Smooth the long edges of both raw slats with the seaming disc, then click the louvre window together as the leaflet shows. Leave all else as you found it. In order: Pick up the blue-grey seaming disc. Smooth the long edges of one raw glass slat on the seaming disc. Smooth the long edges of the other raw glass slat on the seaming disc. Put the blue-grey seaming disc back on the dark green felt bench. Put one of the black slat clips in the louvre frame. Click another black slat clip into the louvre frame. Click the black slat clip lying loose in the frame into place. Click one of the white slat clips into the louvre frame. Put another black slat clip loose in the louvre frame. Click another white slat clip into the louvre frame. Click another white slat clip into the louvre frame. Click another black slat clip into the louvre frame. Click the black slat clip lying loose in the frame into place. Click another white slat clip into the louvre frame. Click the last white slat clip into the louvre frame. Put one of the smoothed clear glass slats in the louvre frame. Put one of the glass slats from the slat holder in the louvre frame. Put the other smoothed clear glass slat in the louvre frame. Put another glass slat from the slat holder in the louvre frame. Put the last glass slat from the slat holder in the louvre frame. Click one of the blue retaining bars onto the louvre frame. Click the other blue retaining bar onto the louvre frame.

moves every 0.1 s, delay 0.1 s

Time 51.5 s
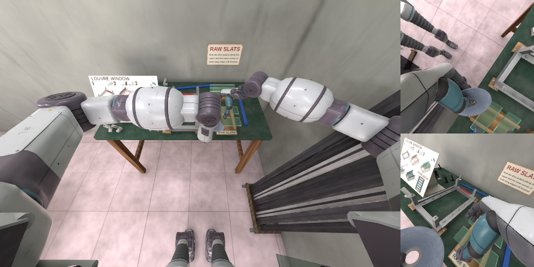C555 R528643389478597487469506595089t522504653i533612655m509613654e635580297 L509638351531561573524420556000t522452652i534434655m509432654e393582321 E500554

R519535512506515488500 L502538479502495499500
R519535512505515488500 L502538478502496500500t502487496
R517537512505514488500e488516504 L502538478502496500500t502488496m500506497
R516541511504513489500e485518506 L502539479501495499500
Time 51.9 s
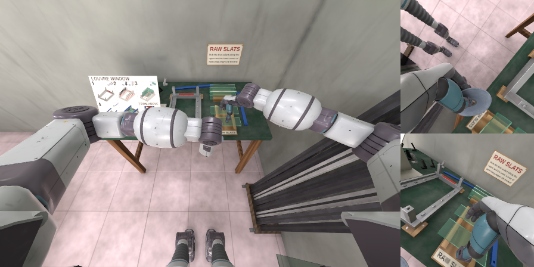C555 R536658395492600496489503599089t522503653i533612655m509613654e632586297 L510654343526558577520419555000t522452652i534434655m509432654e395592317 E500554

R512535508503510491500e486516505 L502531484501496499500
R505519504502506495500 L501516491
hold
hold
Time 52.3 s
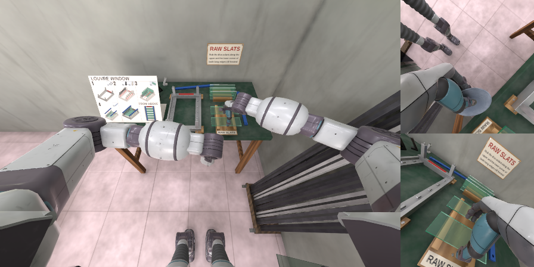C555 R540666397499600500499500600089t522503653i533612655m509613654e628590298 L510662338524557579517418554000t522452652i534434655m509432654e396598314 E500554

hold
hold
hold
R499500500
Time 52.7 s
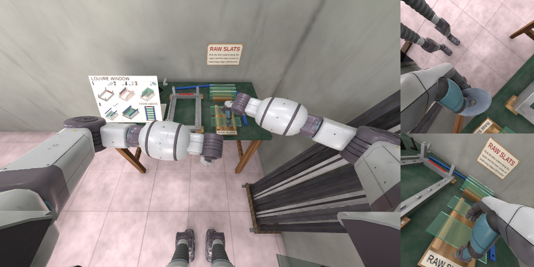C555 R540667397500600500499500600089t522503653i533612655m509613654e628591298 L510662338524557579517418554000t522452652i534434655m509432654e396598314 E500554

R498500499
hold
hold
hold
R501509500500500499500t500505500i500497500m500496500
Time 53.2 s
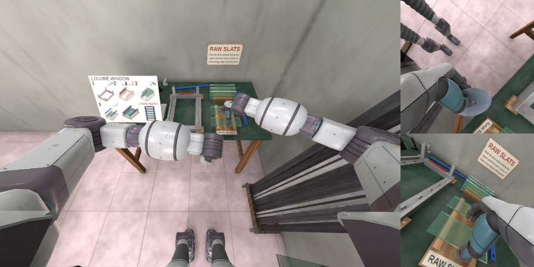C555 R539667397500600500499500600089t522503653i533612655m509613654e628591298 L510662338524557579517418554000t522452652i534434655m509432654e396598314 E500554

R502516500t500507500i500496500m500495500
R501520499i500496500m500495500
R501516501t500505500i500496500m500495500
R500510500t500505500i500496500m500495500
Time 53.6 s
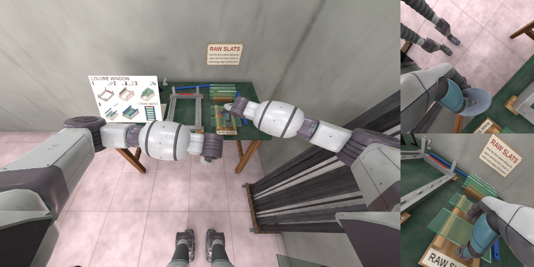C555 R539673397501600500499500600077t522510653i533607655m509607654e626594298 L510662338524557579517418554000t522452652i534434655m509432654e396598314 E500554

Rt499500500i500496500m500495500
Rt500499500i500496500m500495500
Ri500495500m500501500
Rm500501500
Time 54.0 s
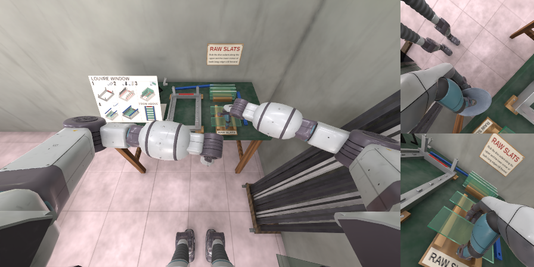C555 R539674397501600500499500600074t522509653i533603655m509604655e626594298 L510662338524557579517418554000t522452652i534434655m509432654e396598314 E500554

Rt500505501i500499500m500498500
Rt500514500i500496500m500493499
Rt501522498i500491499m500489498
Rt501523498i499490499m500489498
Ri499489499m499488498
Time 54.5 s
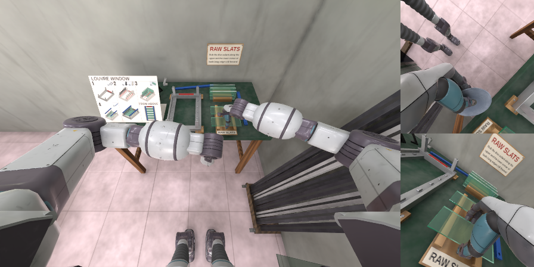C555 R539674397501600500499500600070t522512653i533602655m509602654e626594298 L510662338524557579517418554000t522452652i534434655m509432654e396598314 E500554

R500499498t501522498
R500496486
R500494473e514496488
R500498467e515497485
R500503471t501517499i500492500m500491499e512500486
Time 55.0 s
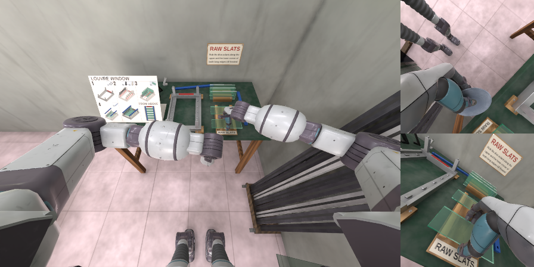C555 R540673388501600500499500600070t522512653i533602655m509602654e630594293 L510662338524557579517418554000t522452652i534434655m509432654e396598314 E500554

R499505482t500506500i500497500m500497500
Rt500499500i500501500m500501500
R500500500
R500501500500499500500i500501500m500501500
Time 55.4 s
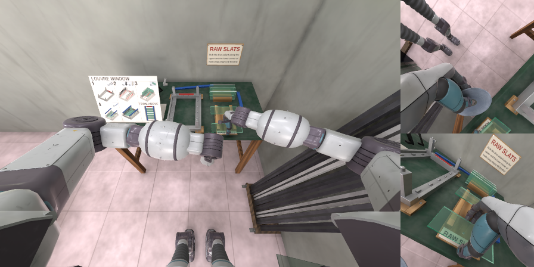C555 R540674384501600500499500600073t521510653i533603655m509603655e632594291 L510662338524557579517418554000t522452652i534434655m509432654e396598314 E500554

Rt501500500i500501500m500501500
R500500500t500498500i500503500m500503500
Rt500494500i500507500m500507500
Rt500493500i500507500m500507500
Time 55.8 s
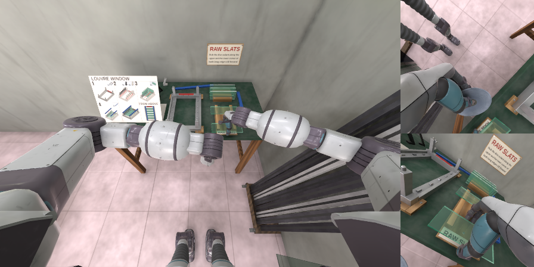C555 R539674384501600500498500600079t522508653i533607655m509607655e632594291 L510662338524557579517418554000t522452652i534434655m509432654e396598314 E500554

Rt500496500
R500498500
R501489500
R501481500500497500500
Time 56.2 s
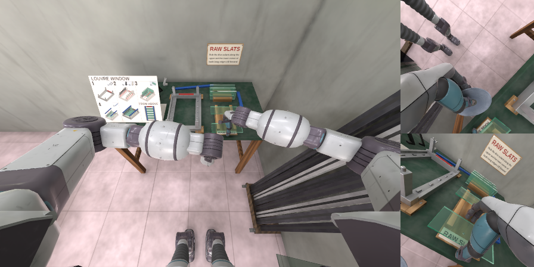C555 R540673383501600500498500600088t522504653i533612655m509612655e632594291 L510662338524557579517418554000t522452652i534434655m509432654e396598314 E500554

R500484500500482500500
R499494499499465500500e516473499
R501500499499460500500e515470502
R501499501500462501500
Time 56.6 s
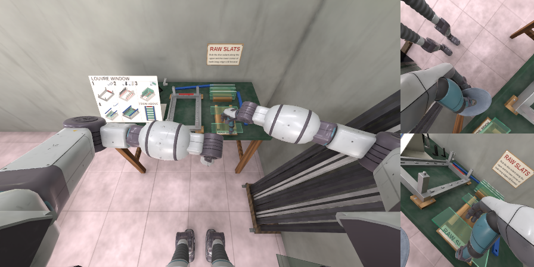C555 R539669383502600500461501592088t522504653i533612655m509612655e637585292 L510662338524557579517418554000t522452652i534434655m509432654e396598314 E500554

R500501500499466501500
R500499501499469501500e501472514
R500499501499472501500
R501499502499473501500
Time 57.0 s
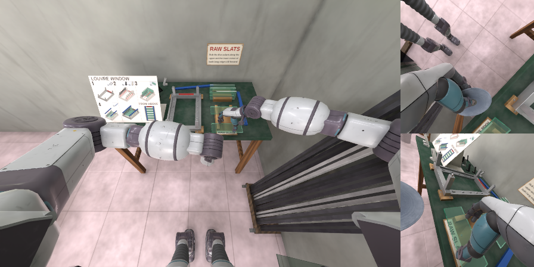C555 R540669383501600500425501566088t522504653i533612655m509612655e638574296 L510662338524557579517418554000t522452652i534434655m509432654e396598314 E500554

R500501501499472501500
R500500501499472501500
R500500501499471501500 Li498507497m499507496
R499500500499468500500e483523507
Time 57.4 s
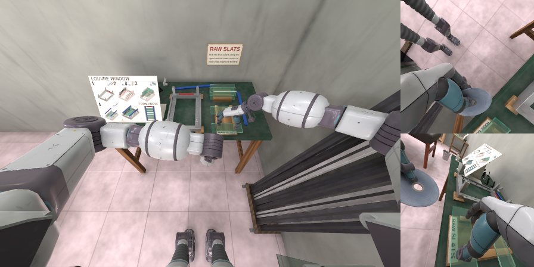C555 R540669384501600500405501532088t522504653i533612655m509612655e635575300 L510662338524557579517418554000t522452652i534434655m509432654e396598314 E500554

R498501499499462500500
R499501501497464501500
R500500508490478502500
R500502512485492501500
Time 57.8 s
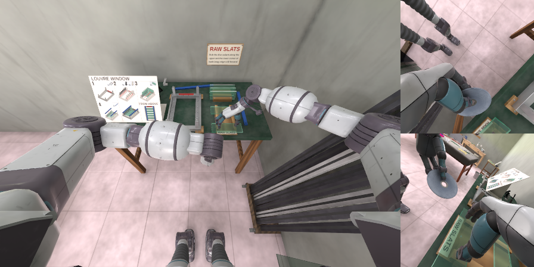C555 R540669385499600496401499488088t522504653i533612655m509612655e625583306 L510662338524557579517418554000t522452652i534434655m509433654e396598314 E500554

R500503513483499500500
R500506510486500500500
R500512505
R500517501
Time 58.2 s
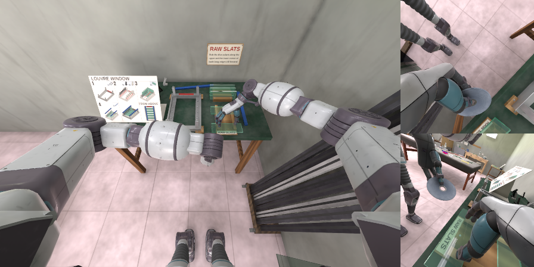C555 R540670388498598478401495487088t523503653i533612655m509612655e613585314 L510662338524557579517418554000t522452652i534434655m509433654e397598314 E500554

R501522498
R502527497499500500500t497502500
hold
Rt496504500
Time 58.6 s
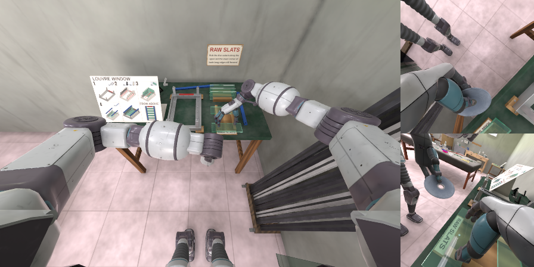C554 R539671391500598479401498487090t524501653i533612655m510610653e612586317 L510663339524557579517418554000t522452652i534434655m509433654e397598316 E500554

R504526498t496505500m499502502
Rt495506501m499503503
Rt495507501 L503500506502499500500t502484494i498510496m499509496
R504526497t494507501m498503504 L509508509508496499500t503482493
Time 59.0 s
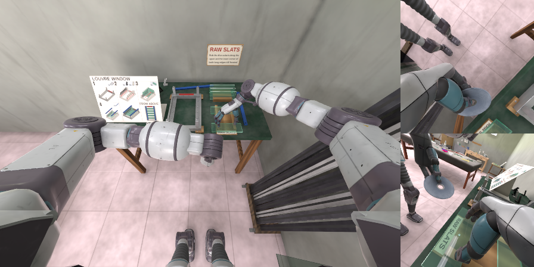C554 R539671390501598480401498488090t524501653i533612655m510611652e612586316 L510663339524557579517418554000t522452652i534434655m509433654e397599316 E500554

Rt494507500 L515515510514493498500i497511496m499510495
Rt493508500 L517517510517492497500t503480493m499511495
Rm497504504 L517516510517493497500t503478491i496513495m499513494
Rt493509501 L516517510517493497500t503475490i496515494m499514493
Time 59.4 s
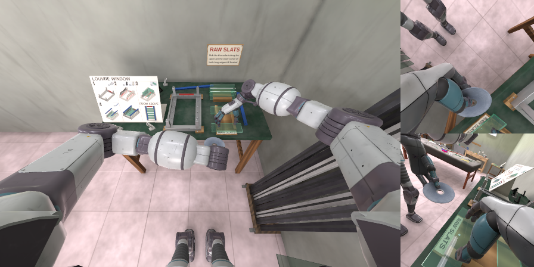C554 R539671390500598480401497488089t523502653i533612655m510612654e612586316 L516669342517538591510408537000t522452652i534434655m509433654e405608314 E500554

Rt492508501 L517518510517492497500t504473488
Rt492509501 L517518510517492497500
Rt492509500 L517518511517492497500m498514492
L517518511517493497500
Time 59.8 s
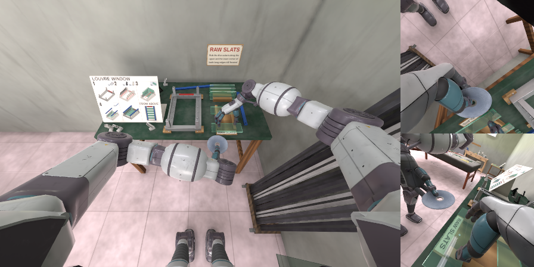C554 R540671390499598480401497488089t523503654i533612655m509612654e613586316 L522675345507515599503401515000t522451652i534434655m510433654e416617310 E500554

Rt496505500i500499500m499500501 L517519511517493497500
Rt498506500i500497500m500497500 L517519511517493497500
Rt499506500 L516517512515493497500
Rt498506500i500499500m499498501 L512510517511495498500e524507497
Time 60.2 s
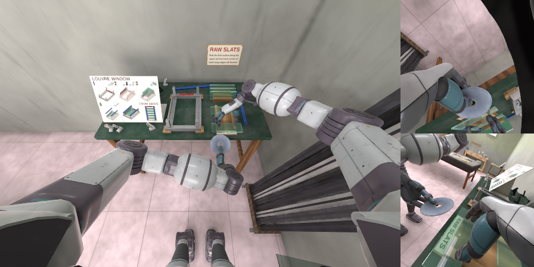C554 R539671390500598480401498488088t524501653i533609655m510611653e613586316 L528681348497492600499400492000t522451652i534434655m511433654e430626305 E500554

Rm499499502 L507503522506497499500e514499504
Rt497506501i500501500m499500502e495508500 L503497526
Rt497505501 L502498525498500499500
Rt497504501i500501500 L501504522491502498500
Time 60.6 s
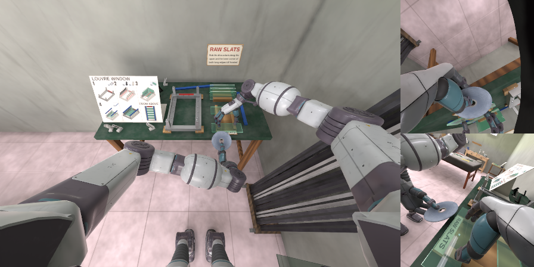C554 R539671390500598480401498487089t525502653i533610655m511611652e612585316 L530680356494487599498401486000t522451652i534434655m511433654e433624307 E500554

Ri500501500 L501510517485502497500
L501513515483503496500
L495512513485502497500t503477491i497513495m497514493
Rm499501502 L477509511t503472488i497514494
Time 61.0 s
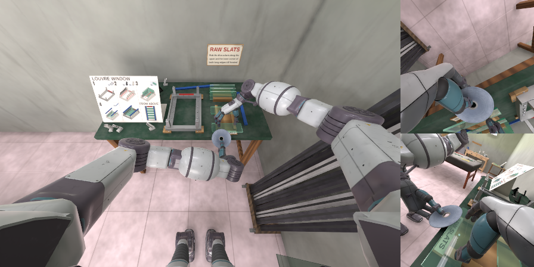C554 R539671390500598480401498488089t524501653i533611655m510611653e612585317 L529684361497505600493400505000t521456653i534434655m510436653e428622309 E500554

L461507509494501500500m497510494
Ri500501500 L452507508t507468487i497513494m497509495
L467506506t512467487i497511495
Rt497503500 L505506506e508499503
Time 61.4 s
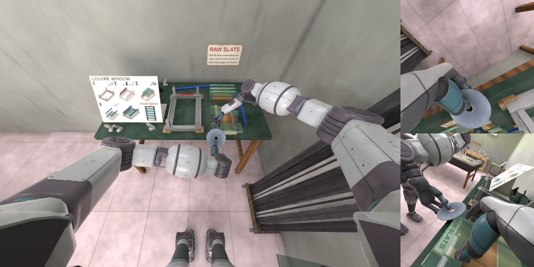C554 R539671390501598480401498488089t524502653i533611655m510611652e612585316 L516685361499507600492401507000t514457652i534436654m508436653e416619308 E500554

L541506506497498501500t514467488m500509496e542506507
Rm499501502 L560505505e558509506
L563505505i496514495m500507496e560509503
L562505504t502466487e560506501
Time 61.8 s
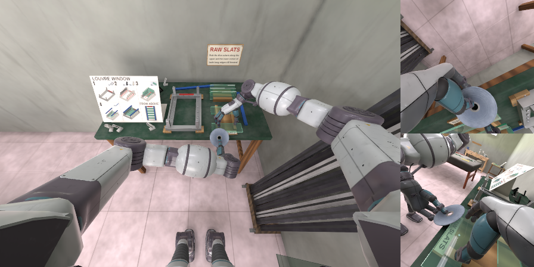C554 R539671390500598480401498488090t524501653i533611655m510611652e612585317 L534685362497507600492401506003t527458654i535434654m508437653e432622309 E500554

L544506504
L502505504
L462505505t498465486
L440505506
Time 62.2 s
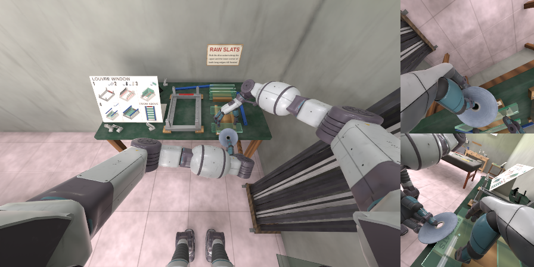C554 R539671390500598480401498487089t524502653i533611655m510612652e611585317 L537685362497507600492401507001t520458653i534434654m508437653e435623309 E500554

L437506507
L437506506t512467487i496513495e441487498
L455506505
L498506505t515467487m499509495
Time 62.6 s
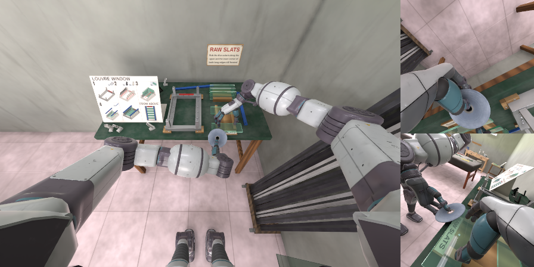C554 R539671390500598480401498488090t524501653i533611655m510611652e612585317 L516685361499507600492401507001t514456652i534434655m508436653e414618308 E500554

L538506506
L559505505
L562506505i496515494m500506497
L562506504e561506502
